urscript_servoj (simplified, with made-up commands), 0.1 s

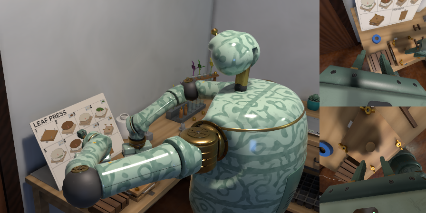R joints 86 6 -103 86 107 -90 -36, 425 28 922, 1 0 -100, -57 -82 0, 42. L joints 92 70 -102 126 72 -55 -127, 468 244 1023, 52 -30 -80, -49 -87 0, 42. Torso joints 384. Base. Camera -323 973 1759, 51 -75 -42, -81 -58 4
right: servoj([1.4925, 0.0978, -1.7998, 1.5018, 1.8759, -1.5714, -0.6252])
right: rq_move(157)
left: servoj([1.6065, 1.2285, -1.7866, 2.2062, 1.2623, -0.9586, -2.2097])
left: rq_move(158)
set_torso([0.384])
set_base([0.000, 0.000, 0.0000])

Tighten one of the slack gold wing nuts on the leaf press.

right: servoj([1.4721, 0.1733, -1.7552, 1.4747, 1.8779, -1.6042, -0.9626])
left: servoj([1.6068, 1.2281, -1.7865, 2.2064, 1.2625, -0.9597, -2.2089])
